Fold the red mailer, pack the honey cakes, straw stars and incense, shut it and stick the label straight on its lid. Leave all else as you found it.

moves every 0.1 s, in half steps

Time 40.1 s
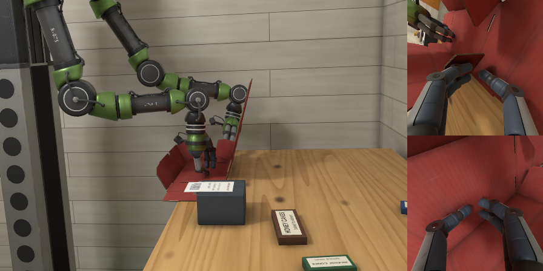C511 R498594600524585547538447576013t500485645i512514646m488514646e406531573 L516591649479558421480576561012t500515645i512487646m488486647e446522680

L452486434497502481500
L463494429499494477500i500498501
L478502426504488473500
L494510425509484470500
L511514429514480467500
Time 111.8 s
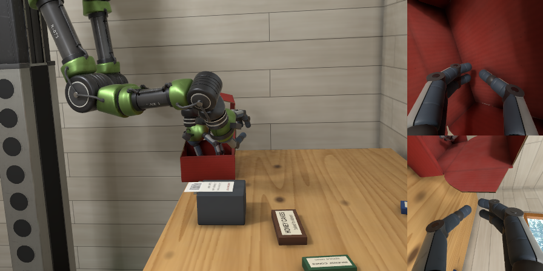C511 R524557560551527582514404523013t500484645i512514646m488514647e420526556 L506594623555576466436565540013t500516646i512485646m488486646e410532676

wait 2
R507504510
R510506519
R516512532
R516514540
R504512536 L492520503
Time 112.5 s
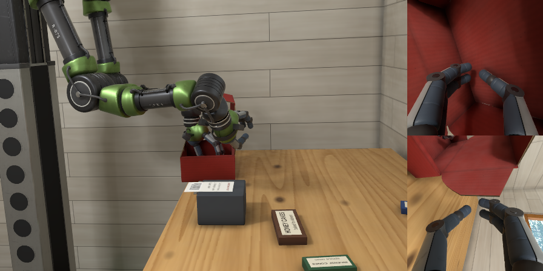C511 R526559565550527582514404523013t500484645i512515647m488515647e421526557 L506594623555576466436565540013t500516646i512485646m488486646e410532676

R487508523
R468504509
R456502502
R447500504
R443500508
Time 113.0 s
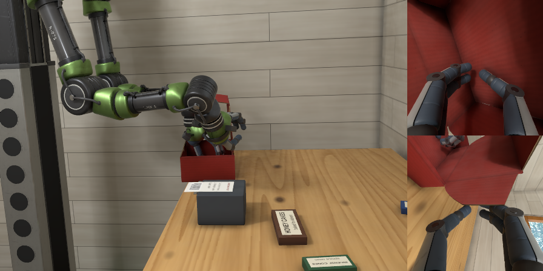C511 R520560568551527582515404523013t500484645i512515647m488515647e415528560 L506594623555576466436565540013t500516646i512485646m488486646e410532676

R440498518
R438498529 Lt500527504
R442498543500502500500
R449500557500506500500
R464500569500516500500
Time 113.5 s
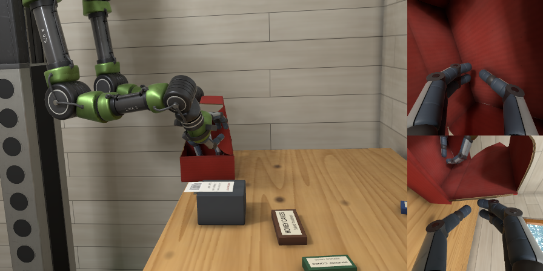C511 R508560574552528581515404523012t500484645i512512646m488515647e401531565 L505594623555576466436565541013t500516645i512485646m488486646e410532676

R479500578500526500500i500503501
R499500582500536500500i500504501
R516500578499544498500
R531500568501546497500
R540498553502542499500i500503502
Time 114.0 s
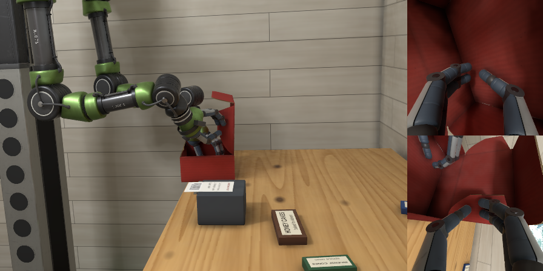C511 R507560589569528566520404520013t500484645i512514646m488514647e387532571 L505594623555576466436565540013t500516645i512485646m488486646e410532676

R543498536502530499500i500502501
R543500522500518500500i500499500
R539500512
R533500507m500503501
R522500505m500504501
